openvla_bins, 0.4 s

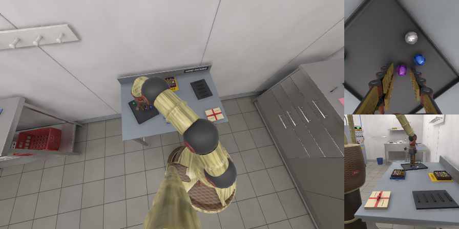R -245 -56 1058, 0 37 93, 99 15 -6, 34. Base. Camera 998, 0 -36 -93

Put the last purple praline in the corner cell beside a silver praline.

128 128 128 128 128 128 40 128 128 128
